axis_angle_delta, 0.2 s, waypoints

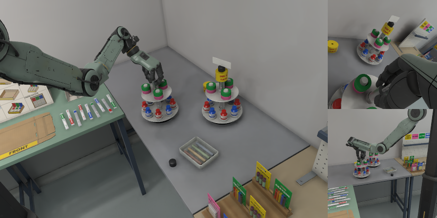R 710 19 216, 1 1 -100, 3 -100 -1, 16, tips 19 38 149, 31 73 150, 8 74 149, -13 52 67. Base. Camera -158 -655 893, 63 47 -62, 50 -86 -14

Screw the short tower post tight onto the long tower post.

position: -0.1 -0.1 0.0; rotation: -0.03 0.07 -1.00 10.0; gripper: 0.1; thumb: 0.4 1.2 -0.3; index: -0.1 -0.5 -0.1; middle: 0.0 -0.5 -0.2; ring: 0.0 0.0 0.0
base: 0.0 0.0 0.0
